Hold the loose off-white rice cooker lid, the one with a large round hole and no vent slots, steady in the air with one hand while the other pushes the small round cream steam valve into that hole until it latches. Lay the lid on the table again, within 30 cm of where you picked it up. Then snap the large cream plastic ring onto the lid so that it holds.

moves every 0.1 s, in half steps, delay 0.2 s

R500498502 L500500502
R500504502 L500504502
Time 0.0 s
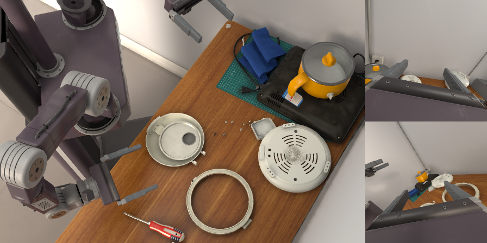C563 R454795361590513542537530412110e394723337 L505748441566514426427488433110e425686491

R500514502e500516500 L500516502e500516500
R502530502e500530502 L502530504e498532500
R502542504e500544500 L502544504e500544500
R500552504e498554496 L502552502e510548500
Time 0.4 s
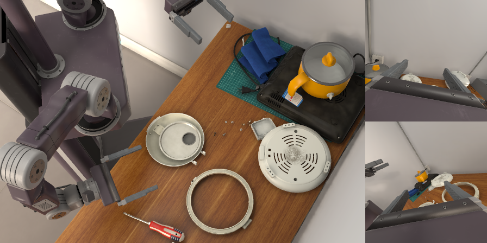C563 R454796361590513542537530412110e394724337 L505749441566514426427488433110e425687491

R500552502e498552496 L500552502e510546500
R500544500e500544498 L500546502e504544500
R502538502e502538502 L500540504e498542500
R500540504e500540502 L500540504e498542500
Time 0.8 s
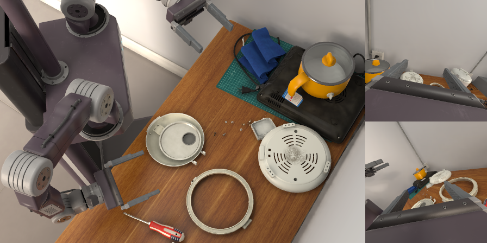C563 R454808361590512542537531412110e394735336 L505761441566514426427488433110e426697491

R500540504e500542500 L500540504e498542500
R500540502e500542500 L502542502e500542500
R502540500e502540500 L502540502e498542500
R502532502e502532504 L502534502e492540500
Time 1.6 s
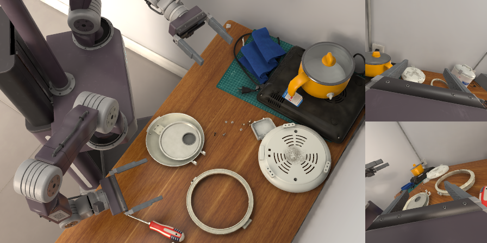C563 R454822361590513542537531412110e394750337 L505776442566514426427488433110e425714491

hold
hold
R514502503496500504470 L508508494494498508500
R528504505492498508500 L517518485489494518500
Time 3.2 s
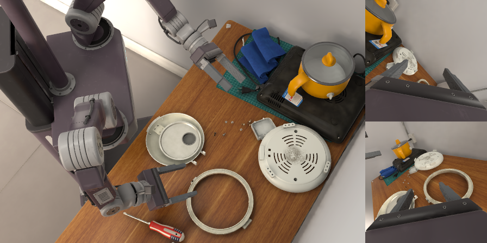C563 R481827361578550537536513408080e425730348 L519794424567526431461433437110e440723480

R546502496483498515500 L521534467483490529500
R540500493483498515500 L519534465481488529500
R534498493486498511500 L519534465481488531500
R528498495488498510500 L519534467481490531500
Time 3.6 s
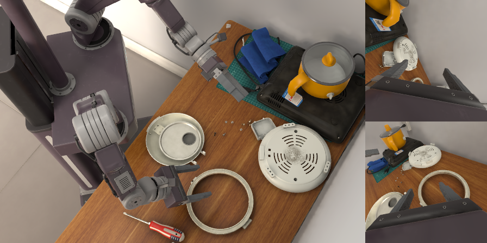C563 R492828359569565532537505407080e434724358 L525803416566533432486417447110e445728475

R522500497492500508500 L519534467481490529500
R516498499494500506500 L519538465481490529500
L519548463481490529500
R500498500 L521562463483492527500
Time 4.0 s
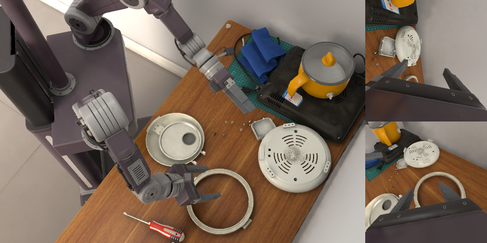C563 R498828358564572527538501408080e439722364 L529810409563537432506410457110e450734470

L519574469489494518500
L515578477496498508500
L511566486
L506546492500500500500
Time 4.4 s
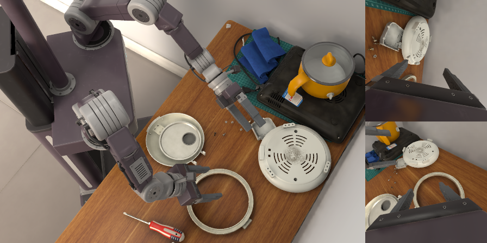C563 R499828358563573526538500408080e439722365 L534825400560541431526409469110e456746465

L500522498
R498498502
L498498502
R500498502498500500500
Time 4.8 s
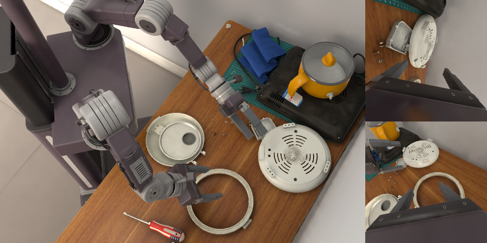C563 R499828358563573526538500408080e439722365 L536833399560541431527409469110e460755462

hold
R498498502
hold
hold
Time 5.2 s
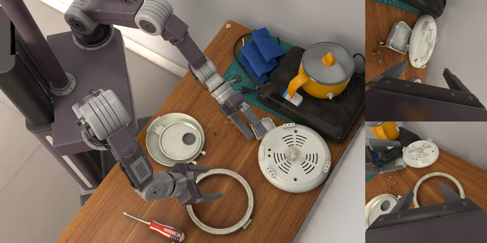C563 R499828358563573526538500408080e439722365 L536833399560541431527409469110e460755462

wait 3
R496496502 L496496502
hold
R496498502
L498498502
hold
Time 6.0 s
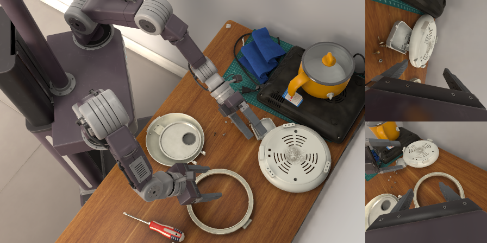C563 R499828358563573526538499408080e439721365 L536833399560541431527409469110e460755462

L500502500
L508518488502500502500
L517534477
L519534473504500502500
L519524475
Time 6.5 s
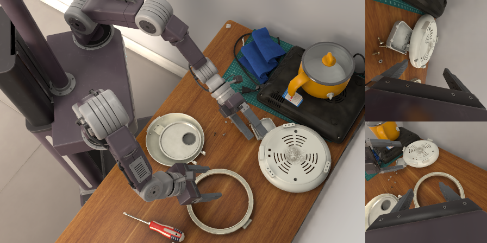C563 R499828358563573526538500408080e439721365 L536835398559542431527409469110e460756461

L519510479
L517500481
L515500481
L515500481496500498500
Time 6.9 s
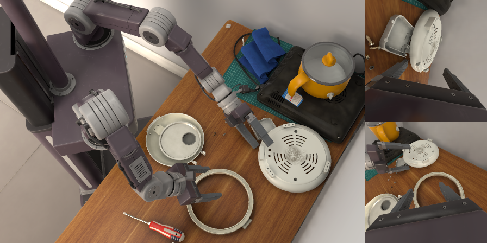C563 R499828358563573526538499408080e439721365 L541840392559543432528410467110e462764459

L508498488490500494500
R500498502 L506496494486498489500
L504496498485498485500
L504496498485500485500
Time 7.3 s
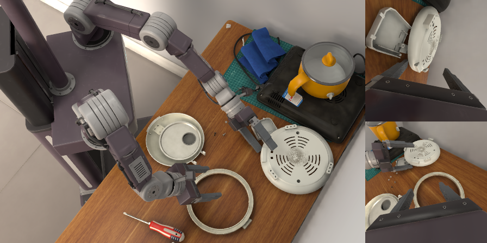C563 R498828358563573526538499408080e439721365 L543840389559541431527409469110e462768457

L502496500484500487500
L504494498486500487500
L502480500488500490500
L500460504490500492500
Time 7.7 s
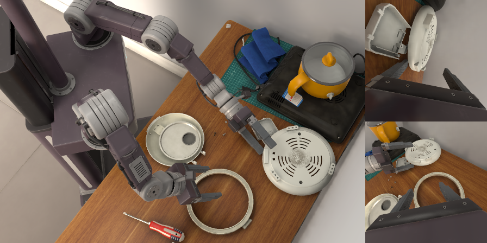C563 R499828358563573526538500408080e439721365 L544839388563529428519404478110e463773458

L498440510490500492500
L497428514490500492500
L504422512490500492500
L510422508490498492500
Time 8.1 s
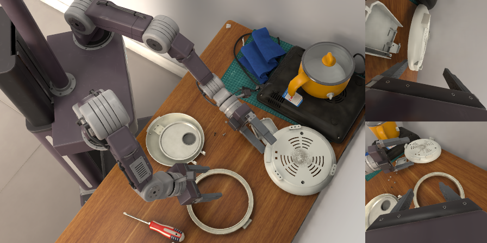C563 R499828358563573526538500408080e439721365 L544834389564521426514402484110e463771458

L518424503490498492500
L524426499490500492500
L530428495490500492500
L536430491490500492500
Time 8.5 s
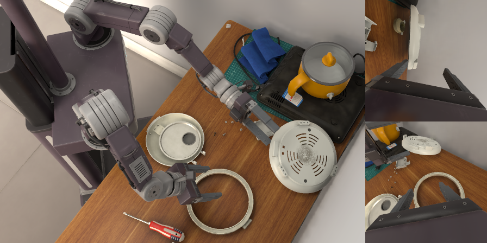C563 R499828358563573526538500408080e439721365 L546819390566512426509401491110e462763460

L540436487492500492500
L500510504504498502500
hold
hold
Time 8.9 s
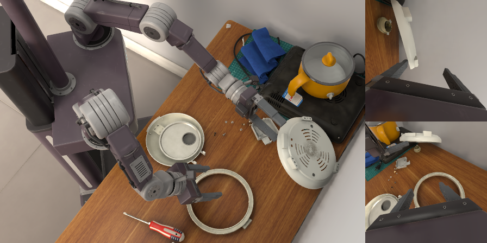C563 R499828358563573526538499408080e439721365 L550809390566507425505400495110e462762461

hold
hold
L504500494500500502500
L512504488504500504497
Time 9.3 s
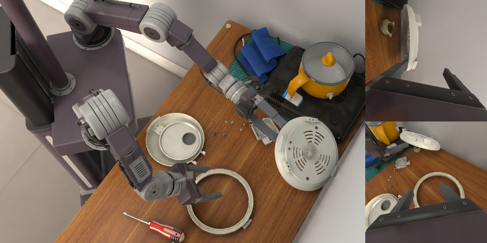C563 R499828358563573526538500408080e439721365 L551811391567509426506400493110e462762461

L516512489508500506500
L516518491510500508500
L510524494510500508500
L504528498510500508497
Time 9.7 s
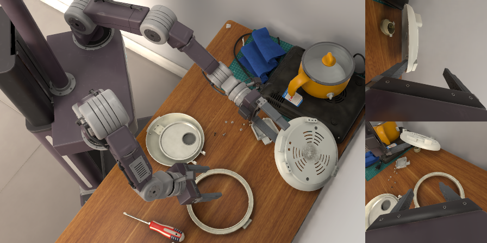C563 R499828358563573526538500408080e439721365 L553812389566512426508401491110e462764460

L498530502508500506500
L496526504506498504497
L494522504
L494520506502500502497
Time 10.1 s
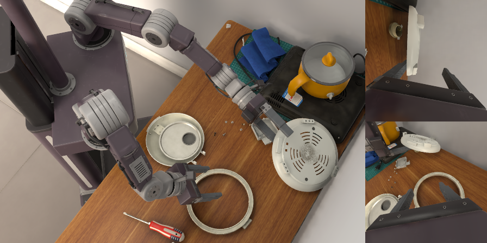C563 R499828358563573526538500408080e439721365 L555819388565522427515402484104e463767460

L494518506
L496514506500500500497
L496508504
L498500502498500500497
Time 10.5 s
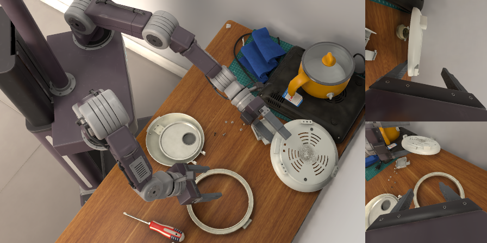C563 R499828358563573526538500408080e439721365 L554823388565524428516403482098e463769460

hold
L498498502500500500497
hold
L496498502500500498497
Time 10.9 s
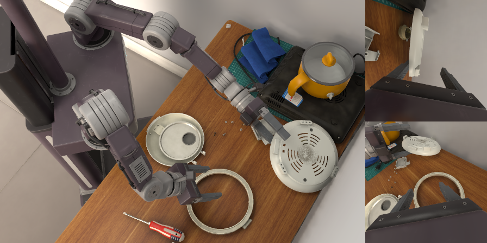C563 R499828358563573526538500408080e439721365 L554825389565524428517403483092e463770460

hold
L498496500500500500497
hold
L498498502500500500497
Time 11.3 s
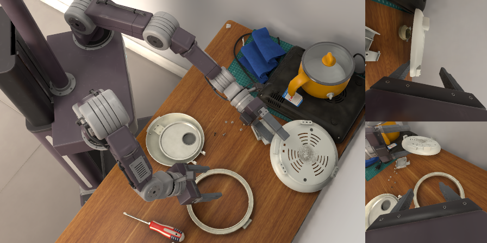C563 R499828358563573526538500408080e439721365 L554825389565523428516403483087e463770460

hold
L498498502500500500497
hold
L498496502500500500497
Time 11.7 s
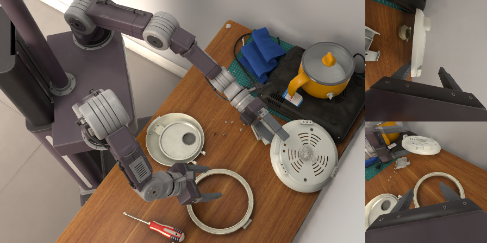C563 R499828358563573526538500408080e439721365 L554825389565524428516403483081e463770460

hold
L498498502500500500497
hold
L498498502500500500497
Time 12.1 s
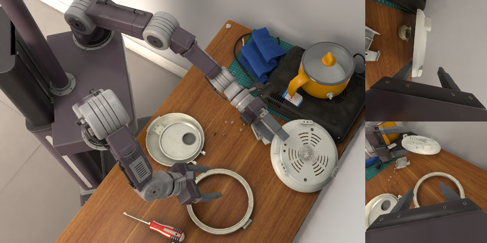C563 R499828358563573526538500408080e439721365 L554825389565524428517403483075e463770460

hold
L498496500500500498497
hold
L496498502500500500497
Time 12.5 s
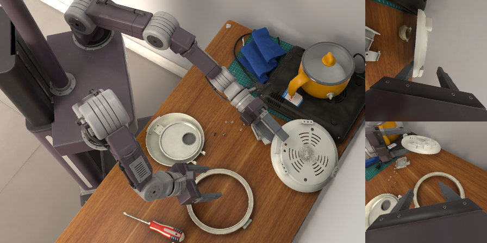C563 R499828358563573526538500408080e439721365 L554825389565524428517403483069e463770460

hold
L498496502500500500497
hold
L498496500500500500497
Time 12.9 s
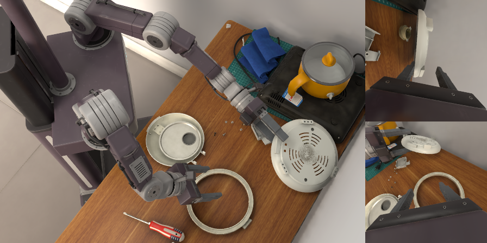C563 R499828358563573526538500408080e439721365 L554825389565524428516403482063e463770460

hold
L498498502500500500497
hold
L498498502500500500497
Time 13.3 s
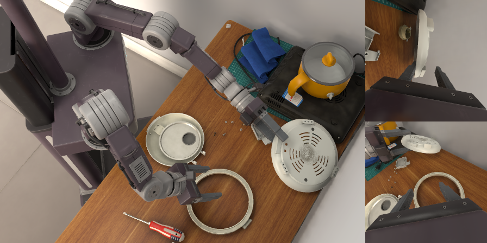C563 R499828358563573526538500408080e439721365 L554825389565524428517403482057e463770460

hold
L498496502500500498497
hold
L498498502498500500497
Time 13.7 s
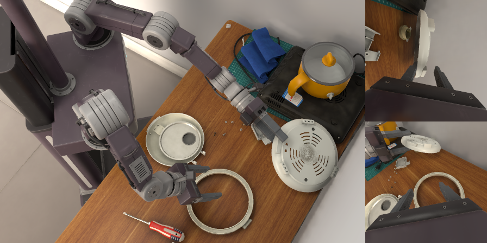C563 R499828358563573526538500408080e439721365 L554825389565524428517403482052e463770460

hold
L498498502500500500497
hold
L496498500500500500497
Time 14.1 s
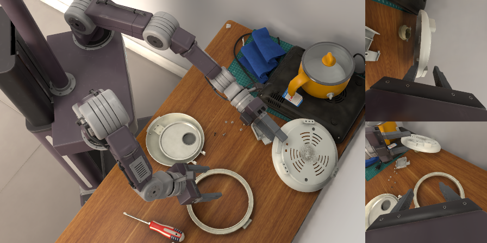C563 R499828358563573526538500408080e439721365 L554825389565524428516403483046e463770460

hold
L498496502500500500497
hold
L498496502500500500497
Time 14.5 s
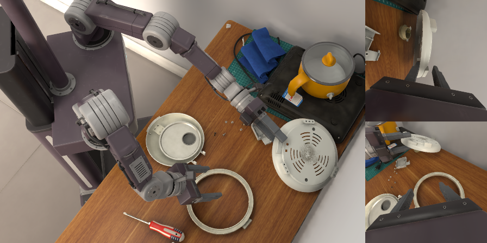C563 R499828358563573526538500408080e439721365 L554825389565524428516403483040e463770460

hold
L498498502500500500497
L498498502
L498498502500500498497
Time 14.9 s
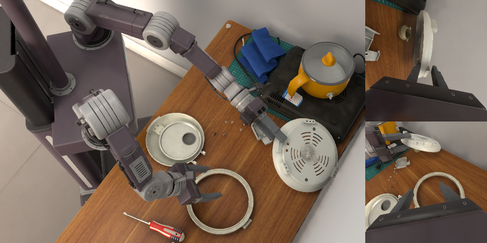C563 R499828358563573526538500408080e439721365 L554825389565524428517403483034e463770460

hold
L498498500500500500497
hold
hold
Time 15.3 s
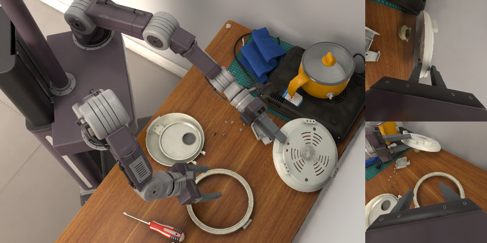C563 R499828358563573526538500408080e439721365 L554825389565524428516403482028e463770460

L498498502
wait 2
L492492506
L486488509
L480484509
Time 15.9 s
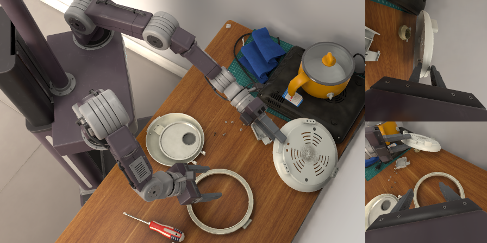C563 R499828358563573526538500408080e439721365 L554825389565524428516403482028e463770460

L478486509
L478488507
L484490507
L490494504
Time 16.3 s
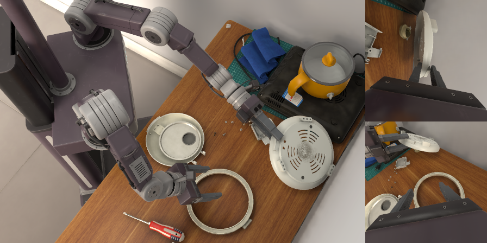C563 R499828358563573526538500408080e439721365 L550823390565524428517403482028e462765460

hold
hold
hold
L498494502500500500514
L500486500498500500532
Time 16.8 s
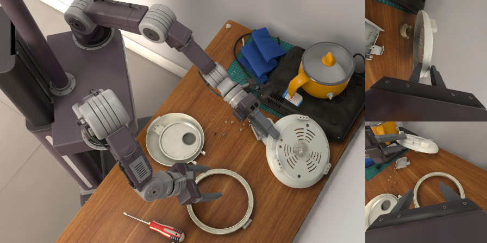C563 R499828358563573526538500408080e439721365 L548822391565524428516403482028e462762460

L506474496498500498500
L510462492496498496535
L514450489492498494500
L521440487490496492518
